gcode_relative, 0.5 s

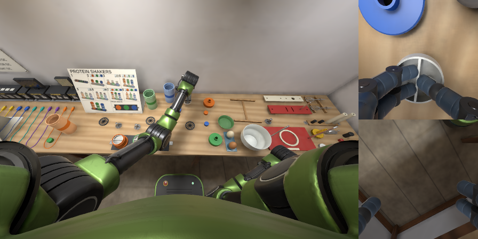R 191 -520 -17, 0 0 -100, 48 88 0, 88, tips 0 -53 145, 12 52 147, -12 52 147. L 662 -61 63, -8 -1 -100, 100 3 -8, 0, tips 0 7 145, 12 -8 146, -12 -8 146. Base. Camera 101 -2 739, 50 0 -86, 0 -100 0

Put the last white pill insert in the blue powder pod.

T1 G91 G1 X0.0 Y0.0 Z0.0 A0.0 B0.0 C0.0 S88.6
T2 G91 G1 X-100.8 Y59.7 Z23.6 A0.2 B-0.1 C-1.1 S0.0
